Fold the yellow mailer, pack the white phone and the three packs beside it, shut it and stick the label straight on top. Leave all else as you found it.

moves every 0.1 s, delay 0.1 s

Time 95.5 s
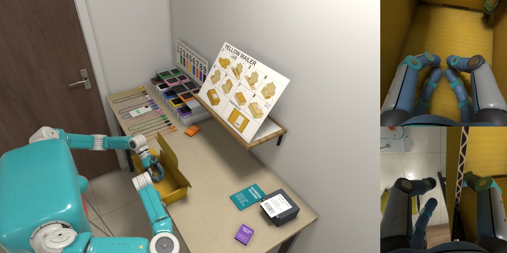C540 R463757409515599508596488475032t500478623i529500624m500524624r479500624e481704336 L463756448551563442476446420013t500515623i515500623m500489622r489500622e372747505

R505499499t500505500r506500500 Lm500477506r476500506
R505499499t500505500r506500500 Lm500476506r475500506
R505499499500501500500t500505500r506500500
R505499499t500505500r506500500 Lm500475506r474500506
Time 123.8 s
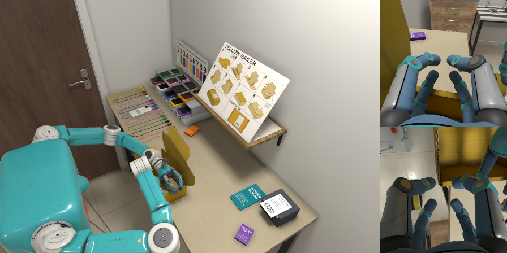C540 R463735410516598508595487470034t500476623i524500623m500524623r476500623e482692339 L488733419561514422451430449023t500516623i515500623m500479625r473500626e394727502

Lm500504499r506500499
Lm500505498r512500497
L499498499r512500497
Lr508500498
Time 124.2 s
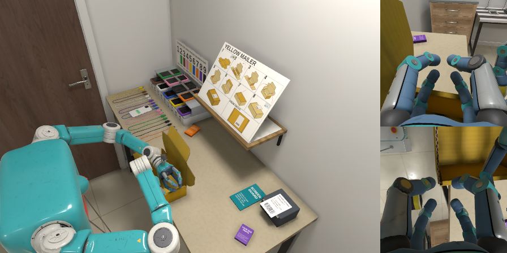C540 R463735410516598508595487470034t500476623i524500623m500524623r476500623e482691339 L487731419561514422450430449019t500516623i515500623m500483623r480500624e394726503

hold
hold
hold
hold
Rt500502499i498500499m500498499r502500499 L485496517502500502500
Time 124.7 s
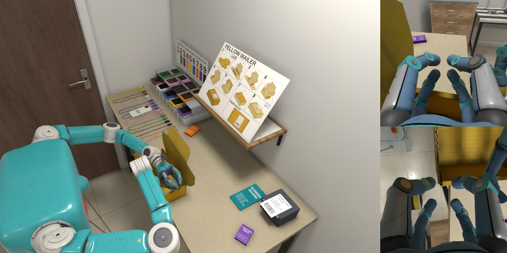C540 R463735410516598508595487470034t500476623i524500623m500524623r476500623e482692339 L487730419561513422450430449018t500516623i515500623m500484623r484500623e394726503

Rt500506498i491500497m500492497r508500497 L472493534504500503500
R499498501501500500500t500502499i496500499m500497499r503500499 L467492542505500504500
R500498503502501501500t500506498i491500497m500491497r509500497 L468494540505501504500
R502497509503503505500t500498501i503500502m500503502r498500502 L470496540506502504500
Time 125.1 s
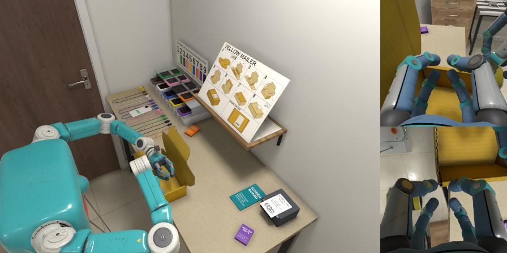C540 R464735411515598509595488469025t500480622i518500621m500519621r481500621e482692339 L475728436560522423454431444018t500516623i515500623m500484623r484500623e382718518

R503496518505504509500t500502500i497500500m500498500r502500500 L471498542506502504500
R504495524507506511500t500497502i505500502m500505502r495500502 L472499544505502504500
R505494526509507512500t500498501i504500501 L473501543505502504500
R505495529510507512500 L474502544506502504500
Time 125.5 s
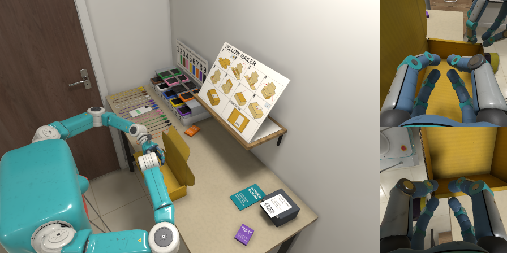C540 R465733421501598518592506462027t500479623i519500623m500520622r480500622e482695342 L463729455557532424457433440018t500516623i515500623m500484623r484500623e367716527

R504498529510506511500 L475503545506503504500
R503504530511503508500 L478506546505503504500
R502509530513501506500 L480508546504503503500
R502513529513501505500 L482509547505504503500
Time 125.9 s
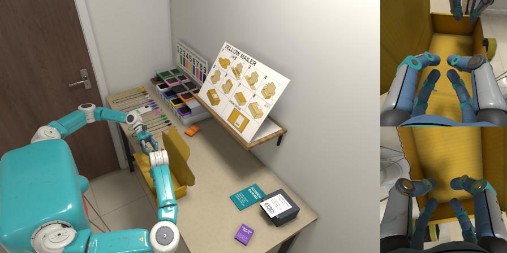C540 R466735434489594533588525459030t500478623i522500623m500522623r478500623e481701346 L454732475552540425458435436018t500516623i515500623m500484623r484500623e355715532

R501514528513501504500 L485511547505504503500e486495504
R501521522510500502500 L492516545504503503500
R500529515507500501500 L499520542504502502500
R500535507 L507524537503501502500
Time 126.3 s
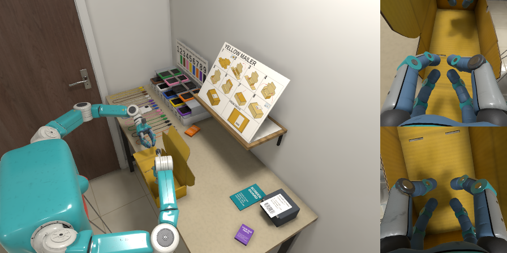C540 R467744444485587546586534463030t500478623i522500623m500522623r478500623e479711348 L450739494546547425457438434018t500516623i515500623m500484623r484500623e352714532

R500535502 L514524532502500502500
R500527499 L519518522502500501500
R499518499 L522511513
R499512499 L523507508
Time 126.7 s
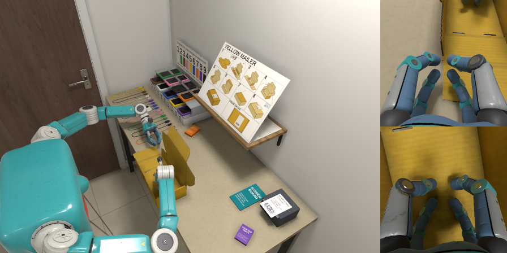C540 R467756445485587548586535464029t500478623i522500623m500521622r479500622e477717347 L458748504545549426458438433018t500516623i515500623m500484623r484500623e362718529

R499512499m500501501r499500501 L522505506
Rm500503502r497500502 L515502504
R499510499r495500503
Rm500506504r493500504
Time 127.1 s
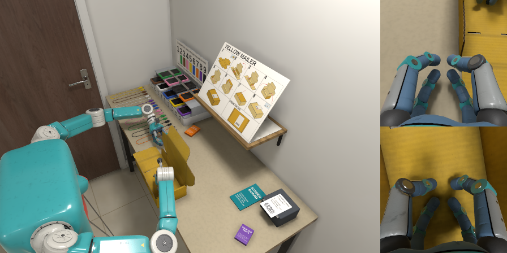C540 R467757445486587548587535464026t500478623i522500623m500518620r483500620e477717347 L464749506545550426458438433018t500516623i515500623m500484623r484500623e370718525

Rm500507504r492500504
Rm500508505r491500505 L500500501
R499510500m500509505r490500505
Rm500510505r489500505 L507500494t500498499i496500498m500503499r503500499
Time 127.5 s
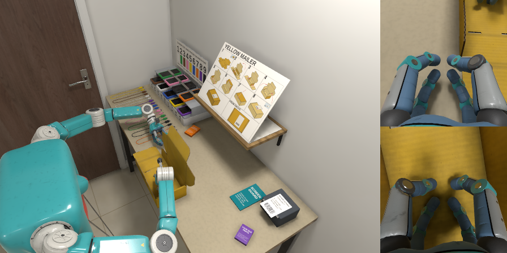C540 R467757445486587548587534464025t500478623i522500623m500517621r483500621e477717347 L464750506545550426458438433018t500516623i515500623m500484623r484500623e369718526

R499509500m500511505r488500505 L521502481t500492497i487500494m500511495r512500495
Rm500512505r487500505 L524503471t500498499i495500498m500504498r504500498
Rm500513505r485500506 L513502467t500492496i488500494m500511494r511500494
Rm500515506r484500506 L496500470500502500500t500501501i501500501m500499501r499500501
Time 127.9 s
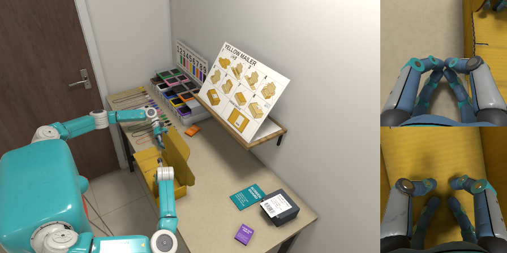C540 R467757445485587548586535464025t500478623i522500623m500517621r483500621e477717347 L471751495545550426458439433007t500511621i507500620m500491620r491500620e375719522

Rm500516506r483500506 L483501474500504500500t500495498i493500497m500507497r507500497
R499509500r482500506 L477502477500507500500t500504503i507500504m500496504r494500504
Rm500518506r481500506 L477503475499510500500t500499500i499500500m500501500r501500500
Rm500519506r480500506 L484503471t500504503i506500503m500496503r495500503e492502503
